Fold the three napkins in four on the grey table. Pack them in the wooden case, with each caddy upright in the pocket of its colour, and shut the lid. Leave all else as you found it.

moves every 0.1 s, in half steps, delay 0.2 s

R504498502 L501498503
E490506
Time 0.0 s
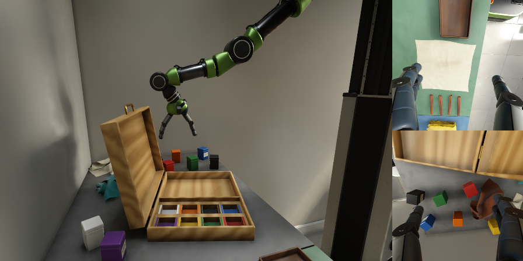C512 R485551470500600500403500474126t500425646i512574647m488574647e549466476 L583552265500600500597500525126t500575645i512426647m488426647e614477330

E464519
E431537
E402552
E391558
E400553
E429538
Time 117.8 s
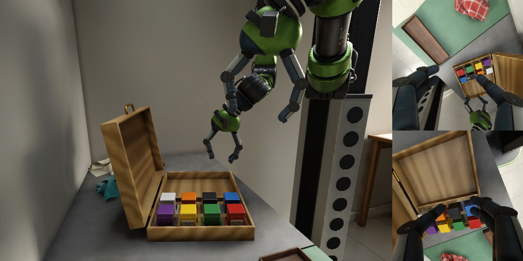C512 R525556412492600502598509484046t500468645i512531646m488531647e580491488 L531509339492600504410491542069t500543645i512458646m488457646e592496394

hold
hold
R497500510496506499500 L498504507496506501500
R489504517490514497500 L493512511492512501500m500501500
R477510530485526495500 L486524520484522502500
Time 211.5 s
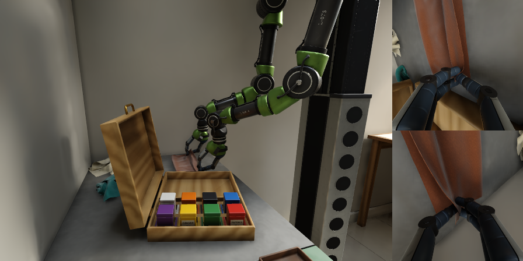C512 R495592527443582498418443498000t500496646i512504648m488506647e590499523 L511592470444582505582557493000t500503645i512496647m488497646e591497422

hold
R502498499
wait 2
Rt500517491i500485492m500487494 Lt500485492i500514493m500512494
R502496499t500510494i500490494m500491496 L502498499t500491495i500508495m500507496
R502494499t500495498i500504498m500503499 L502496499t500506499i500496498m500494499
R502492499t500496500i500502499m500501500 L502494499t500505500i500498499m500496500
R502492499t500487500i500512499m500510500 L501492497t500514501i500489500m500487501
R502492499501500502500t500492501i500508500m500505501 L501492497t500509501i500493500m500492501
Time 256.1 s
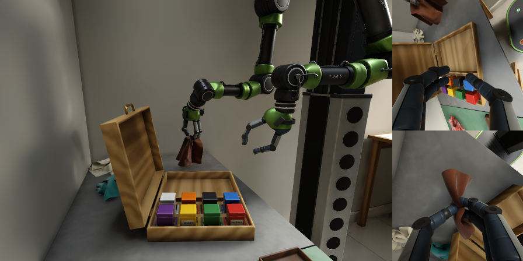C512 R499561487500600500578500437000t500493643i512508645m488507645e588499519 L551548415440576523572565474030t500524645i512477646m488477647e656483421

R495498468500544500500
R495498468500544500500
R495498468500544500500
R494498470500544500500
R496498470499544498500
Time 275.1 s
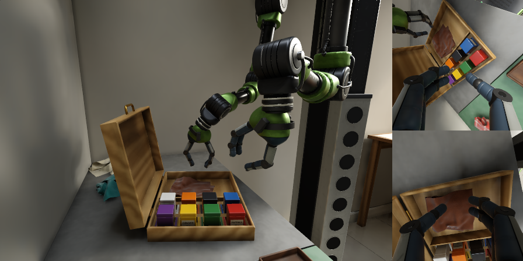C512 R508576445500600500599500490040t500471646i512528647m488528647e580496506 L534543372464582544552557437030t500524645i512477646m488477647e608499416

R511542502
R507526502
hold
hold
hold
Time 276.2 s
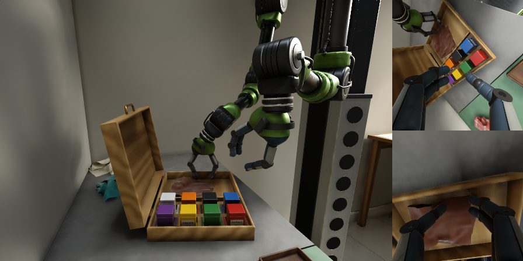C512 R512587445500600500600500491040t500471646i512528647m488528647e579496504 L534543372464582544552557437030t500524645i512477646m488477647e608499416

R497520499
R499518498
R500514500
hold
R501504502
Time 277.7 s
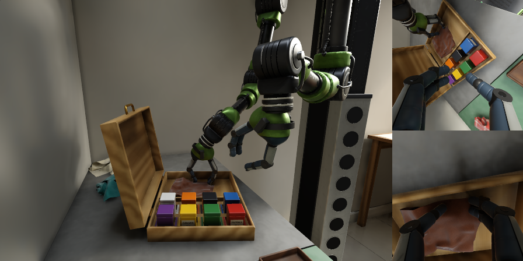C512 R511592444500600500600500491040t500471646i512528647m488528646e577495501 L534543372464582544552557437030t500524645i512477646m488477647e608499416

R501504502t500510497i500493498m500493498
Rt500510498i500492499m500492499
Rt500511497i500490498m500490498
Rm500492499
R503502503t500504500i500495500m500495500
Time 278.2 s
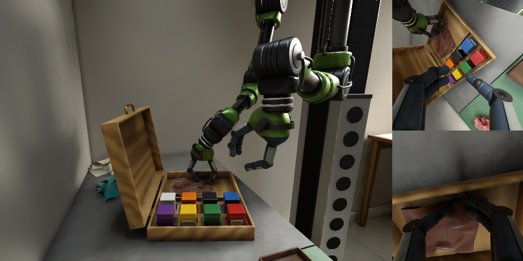C512 R511593444500600499600500491023t500481643i512521645m488521645e576494501 L533543372464582544552557437030t500524645i512477646m488477647e608499416

R503502503500500500500t500500501i500499501m500499501
Rt500497502i500501501
Rt500497502m500501502
R501504502t500497502i500502502m500502502
Rt500497502i500503502m500503502
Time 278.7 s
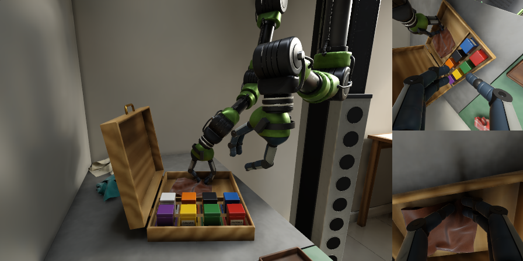C512 R511593444500600499600500491013t500485643i512516645m488515645e576494501 L534543372464582544552557437030t500524645i512477646m488477647e608499416

Rt500497501
Rt500495501i500504501m500504501
R503504503t500493501i500505501m500506501
Ri500506501
R503502503t500494502m500506502
Rt500495502i500506502m500506502 L503498501
Rt500499501i500500501m500501501
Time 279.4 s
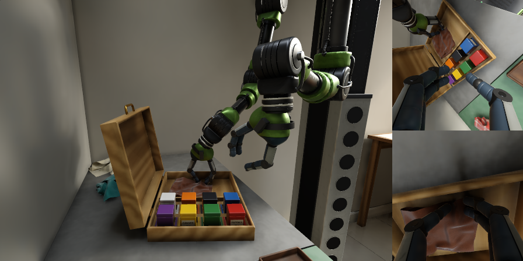C512 R510592444500600499600500491022t500480644i512519646m488519645e576494500 L533543372464582544552557437030t500524645i512477646m488477647e608499416

R504504505t500504499i500496499m500497499
Rt500508497i500492498m500494498
hold
R503502503t500510497i500492498m500492498
Rt500508498i500494499m500493499
R503502501t500505499
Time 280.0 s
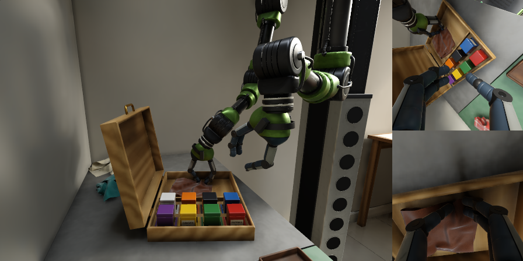C512 R511593444500600499600500491014t500484643i512515645m488516644e576495501 L534543372464582544552557437030t500524645i512477646m488477647e608499416

Rt500501500i500498500m500498500
R501502502t500498502i500500501m500500501
R501504502t500497503i500502502m500502502
Rt500496502m500503502
Rt500496502
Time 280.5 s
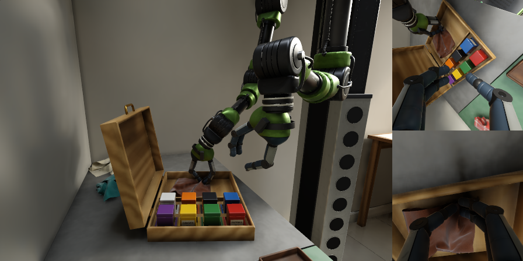C512 R511593444500600500600500491003t500490642i512510644m488510644e576494501 L534543372464582544552557437030t500524645i512477646m488477647e608499416

Ri500502501
R503504503t500496502i500504502m500504502
hold
R503502503t500495503i500505502m500504503
R503504503t500498501i500501501m500502501
Rt500505498i500496499m500497499
Rt500511495i500491497m500492497
hold
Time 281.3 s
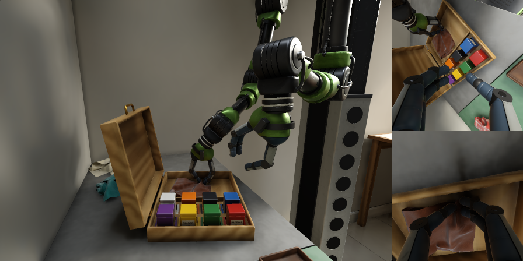C512 R511592444500600499600500491008t500487644i512512646m488512646e576494501 L534543372464582544552557437030t500524645i512477646m488477647e608499416

R501502504t500509496i500493497m500493497
Ri500493498m500494498
Rt500507497
R501502502
R501504502m500494498
hold
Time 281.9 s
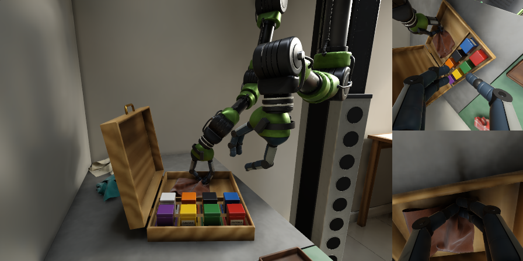C512 R511593444500600499600500491000t500494642i512506644m488507644e576494501 L534543372464582544552557437030t500524645i512477646m488477647e608499416

hold
Rt500506498i500495498m500495499
Rt500508497i500494498m500494498
hold
R503504503i500493497m500493497
Rt500508496
hold
R503502503
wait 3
R501494502
R501490504
R501480504
R503472501
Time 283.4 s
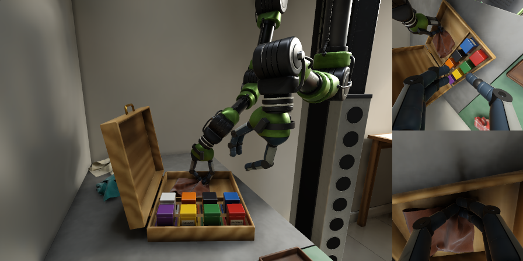C512 R511593444500600499600500491000t500494642i512506644m488507644e576494501 L534543372464582544552557437030t500524645i512477646m488477647e608499416

R503464501
R503462503
R503462503
R501462502
R501462502
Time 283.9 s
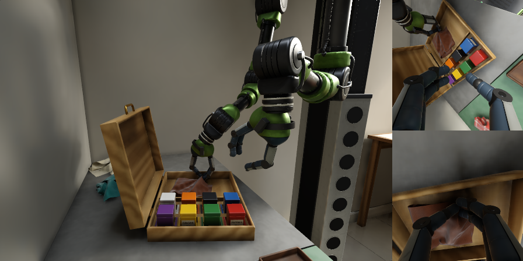C512 R511588444500600499600500491000t500494642i512506644m488507644e578495503 L534543372464582544552557437030t500524645i512477646m488477647e608499416

R501462502502502499500
R503462501
R503462501
R503466501
R501472502
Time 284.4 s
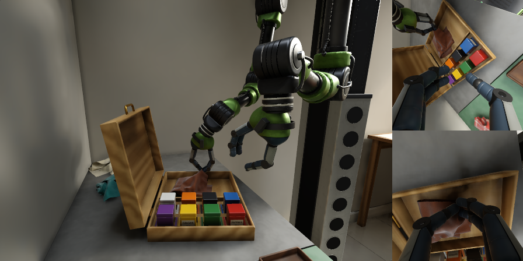C512 R511581444500600500600500491000t500494642i512506644m488507644e580496505 L534543372464582544552557437030t500524645i512477646m488477647e608499416

hold
hold
hold
hold
R501488502499500503500
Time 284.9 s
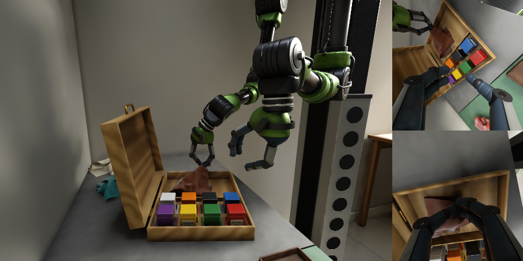C512 R511576444500600500600500491000t500494642i512506644m488507644e581496506 L534543372464582544552557437030t500524645i512477646m488477647e608499416

R501476502499500504500
R501460504500498506500
R501446504500498511500
R499438504500496513500
R498434505500496513500
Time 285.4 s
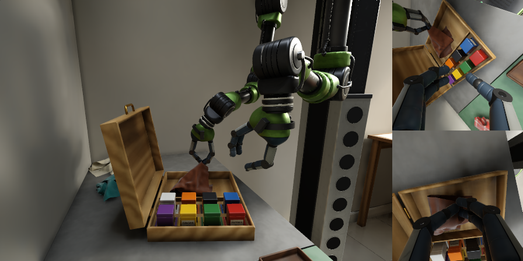C512 R511572444498600500600502491000t500494642i512506644m488507644e582497507 L534543372464582544552557437030t500524645i512477646m488477647e608499416

R498434507501496515500
R496432508501498515500
R498432511502498516500 L501498502501500502500
R496432512502498516500 L501500504503498503500t500501500i500499500m500499500
R494436513502496516500 L499502515513494506500
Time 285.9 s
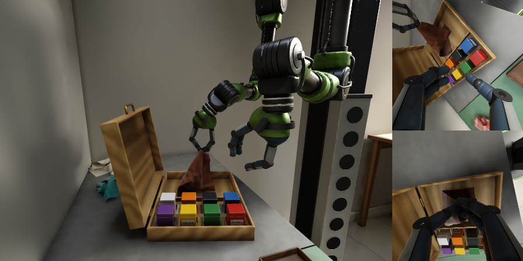C512 R510560445489599500599511493000t500494642i512506644m488507644e586498511 L534543372464582544552557437030t500524645i512477646m488477647e608499416

R493440515501498515500 L496506529522492507500t500502500i500498500m500498500
R493450517500498513500 L493510545529490509500t500501500i500499500m500499500
R493456515500498511500 L490512555529490509500t500501500i500499500m500499500
R493466517500498511500 L488512562526490508500m500499500
R493470515 L489512563524492508500t500501500i500499500
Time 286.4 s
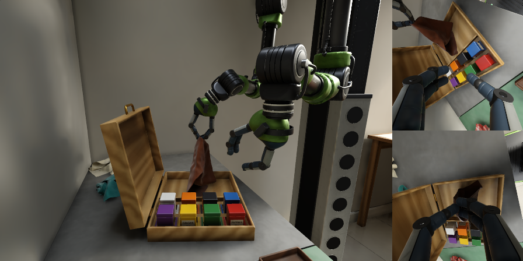C512 R508548447479598501598521495000t500494642i512506644m488507644e589498515 L532544377459575552552566446033t500526645i512476647m488476647e608499417

R493472517501500508500 L487512566522492507500
R493472515501500508500 L489510565522492507500t500501500i500499500m500499500
R493472517501500508500 L487508566522492507500i500499500
R492470518501498508500 L489508565522492507500t500501500i500498500m500498500
R490466520500498511500 L489506565526490508500t500501500
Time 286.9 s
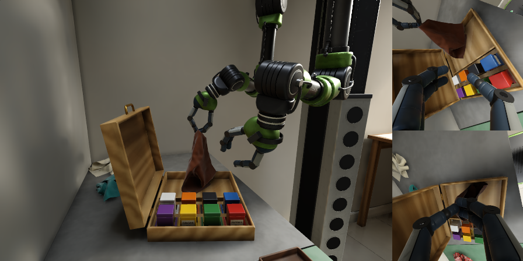C512 R506543450474597501596526496000t500494642i512506644m488507644e590499517 L530546388453565559552575459035t500526646i512475647m488475647e611498420

R489462523500498513500 L489504565530488506500t500502500
R489458527501500515500 L492502567536484504500i500499500m500499500
R485456531501500515500 L494500568537484502500t500502500i500498500m500498500
R484454533500498517500 L496498567539482501500i500499500m500499500
R483454536500498517500 L498496566539482501500t500502500i500498500m500498500
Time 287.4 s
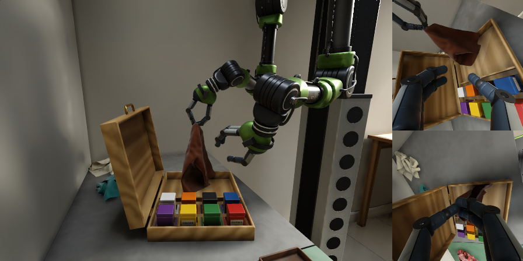C512 R504535454466594501594534497000t500494642i512506644m488507644e592499520 L527547402445550567551583479039t500528646i512473647m488473647e615498422

R481450536500498517500 L500496566540482500500t500501500
R480452539501498515500 L499494564539482501500t500501500
R482458534500498513500 L501494555534486501500
R487466528500500511500 L501494544525488499500
R492478520501500508500 L501496527
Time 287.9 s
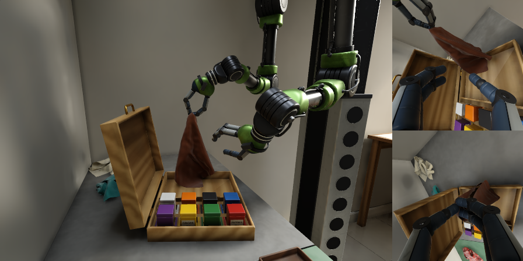C512 R500526461457590501590543498000t500494642i512506644m488507644e595499524 L526546415437533570552585507042t500530646i512471647m488471647e620497425

L503498514509496501500
hold
hold
L503498501500500500500
hold
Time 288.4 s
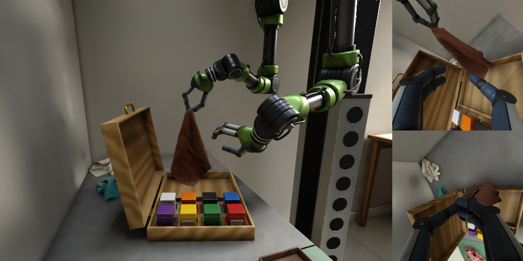C512 R498523464453588501588547498000t500495642i512506644m488507644e597499525 L526546419434526570552584518043t500530646i512471647m488471647e622496426

hold
hold
hold
R502500499
hold
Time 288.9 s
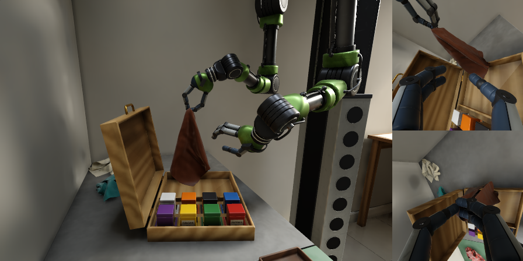C512 R498523464453588501588547498000t500495642i512506644m488507644e597499525 L526546419434526570552584518043t500530646i512471647m488471647e622496426

hold
hold
hold
hold
hold
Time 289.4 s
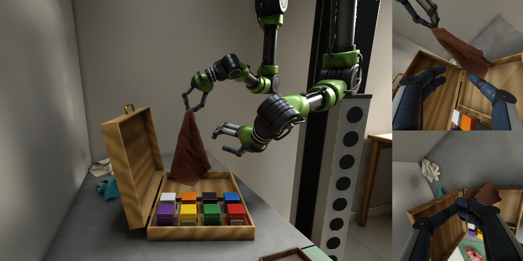C512 R498523464453588501588547498000t500495642i512506644m488507644e597499525 L526546419434526570552584518043t500530646i512471647m488471647e622496426

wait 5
R503498501496504499500 L499498509503498501500
R501496502491508499500 L493496517504498501500
R499492504482514498500 L489492527509496501500
R498490507478518497500 L485490535511494502500
R496490508473520497500 L482488540514492504500
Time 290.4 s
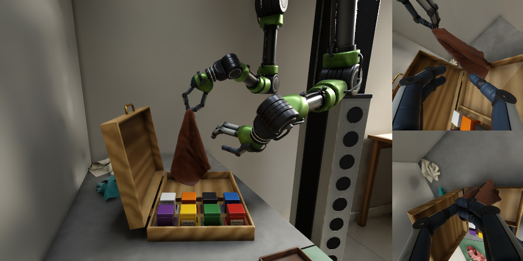C512 R498523464453588500588547495000t500495642i512506644m488507644e597499525 L526545420433525570552584519043t500530646i512471647m488471647e622496426

R496490508473522495500 L483488542514490504500
R496488508473524495500 L483488542516490503500
R494486508473524497500 L485490541516490503500
R493486509471524497500 L487490541517490500500
R493488509471524497500 L487490541517490500500
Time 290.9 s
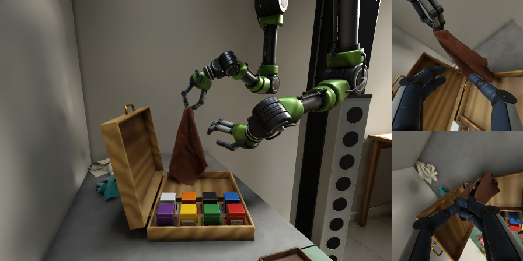C512 R497521465455589491588542477000t500495642i512506644m488507644e597499525 L522543427430519569549582528043t500530646i512471647m488471647e625496425

R490488508471524497500 L489488540518490498500
R490486508473524497500 L489490540518490498500
R488484508473524497500 L490490538518490498500
R488484508473524497500 L492492537518490498500
R489484510474524499500 L493492534518490496500
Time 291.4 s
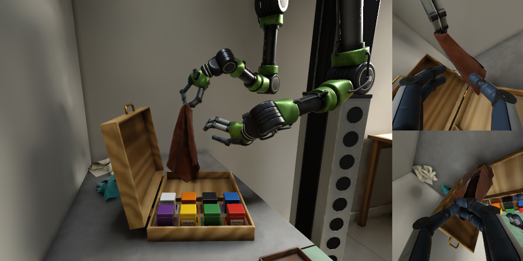C512 R495519466454587481582533454000t500495642i512506644m488507644e596499524 L519541436425511565547577542043t500530646i512471647m488471647e629495423

R489484510474526499500 L495494534519490493500
R487484511472526499500 L498494535521490493500
R487482511472526499500 L498494535521490493500
R488482513472526499500 L499494532520488491500
R488480513475524501500 L500496530520488491500
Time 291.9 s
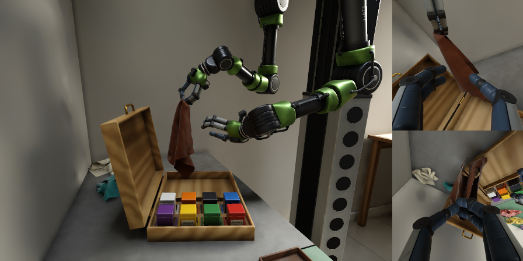C512 R492516467452584474574524438000t500495642i512506644m488506644e596499523 L518540442421506561547571553043t500530646i512471647m488471647e631494420

R486480515475524501500 L502498529519490489500
R486480515475526501500 L504500528519490489500
R485482516475526501500 L504502528521490486500
R486482515475526501500 L505504526521490486500
R485480518475526501500 L507504525521490486500
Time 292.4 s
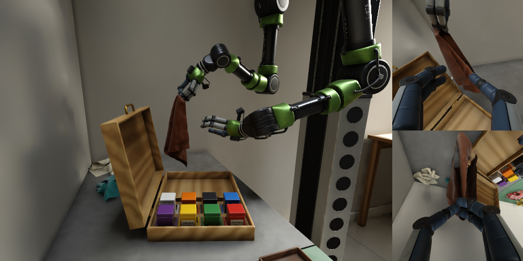C512 R489512470446578468561510421000t500495642i512506644m488506644e595499523 L517539448417504555547558567043t500530646i512471647m488471647e634494417

R485480518475526501500 L509504524521490486500
R486478520473526501500 L509506524520490484500
R486480520475528502500 L510506522519490483500
R487478522475528502500 L510508522519490483500
R487480522475528502500 L512512521519490481500
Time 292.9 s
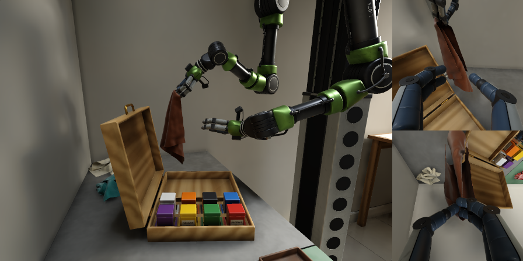C512 R486508473440572465547495412000t500495642i512506644m488506644e594499522 L518541453413505550547544577043t500530646i512471647m488471647e636493414

R487478524475526502500 L514514521519490481500
R485480524475528502500 L516516520519490481500
R486478526475528502500 L517516517519490481500
R486478526475528502500 L519518517518490479500
R487478528475528502500m500493498 L520520514519490476500
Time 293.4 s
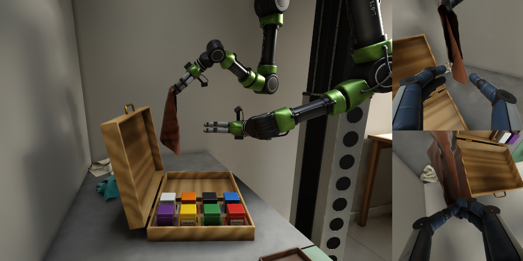C512 R483505477433565465531482407000t500495642i512506644m488506644e593499522 L520543456411510545546529584043t500530646i512471647m488471647e638493410

R487478530478528504500 L521522516519490476500
R489480529478528504500 L522524515517490477500
R489480529478528504500 L522524513517490477500
R490482527480524503500t500508496 L521522512513492478500
R493486522484518502500 L518518508511492483500
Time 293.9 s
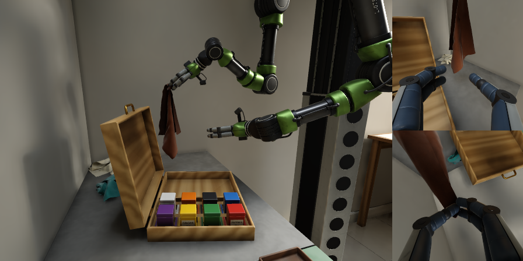C512 R479500483425558469513466407000t500494642i512506644m488506644e592499521 L524548459411520540543510590043t500530646i512471647m488471647e639492405

R496490514490512501500 L513512506507496489500
hold
hold
hold
hold
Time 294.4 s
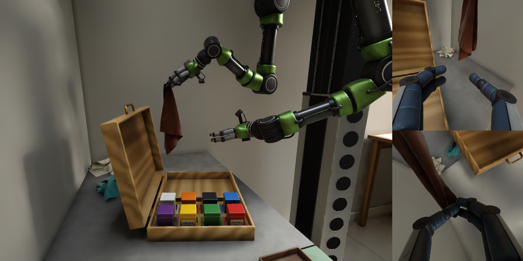C512 R478498487421554472504458409000t500494642i512506644m488506644e592499521 L526551461411526538540500592043t500530646i512471647m488471647e639491402

R503500501
hold
hold
hold
hold
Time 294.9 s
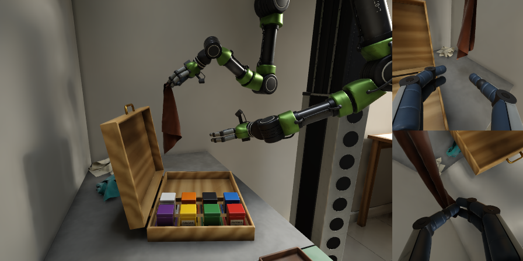C512 R478498487421554472503458409000t500494642i512506644m488506644e592499521 L526551461411526538540500592043t500530646i512471647m488471647e639491402

hold
hold
hold
hold
hold
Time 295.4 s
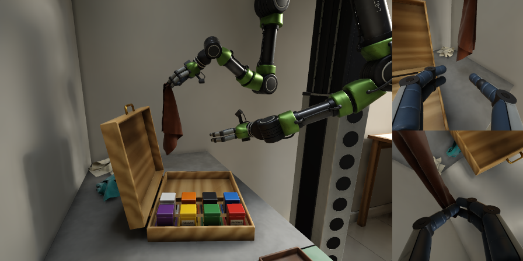C512 R478498487421554472503458409000t500494642i512506644m488506644e592499521 L526551461411526538540500592043t500530646i512471647m488471647e639491402

hold
hold
hold
hold
hold
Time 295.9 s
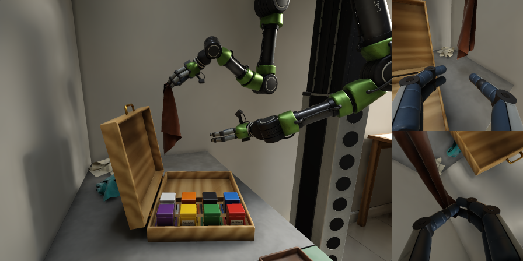C512 R478498487421554472503458409000t500494642i512506644m488506644e592499521 L526551461411526538540500592043t500530646i512471647m488471647e639491402

hold
hold
hold
hold
hold
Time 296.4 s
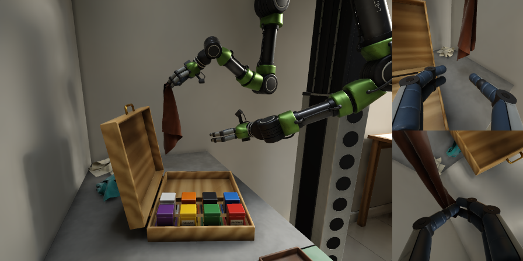C512 R478498487421554472503458409000t500494642i512506644m488506644e592499521 L526551461411526538540500592043t500530646i512471647m488471647e639491402

hold
hold
hold
hold
hold
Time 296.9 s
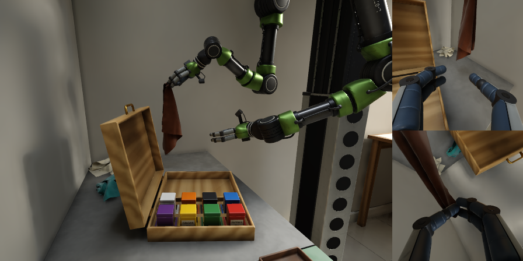C512 R478498487421554472503458409000t500494642i512506644m488506644e592499521 L526551461411526538540500592043t500530646i512471647m488471647e639491402

hold
hold
hold
hold
hold
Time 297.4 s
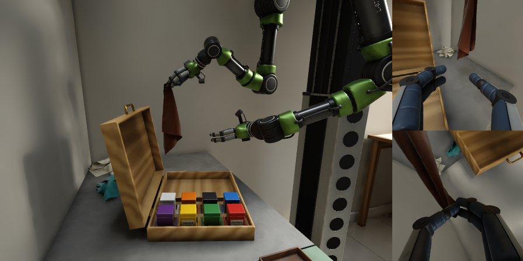C512 R478498487421554472503458409000t500494642i512506644m488506644e592499521 L526551461411526538540500592043t500530646i512471647m488471647e639491402

hold
hold
hold
hold
hold
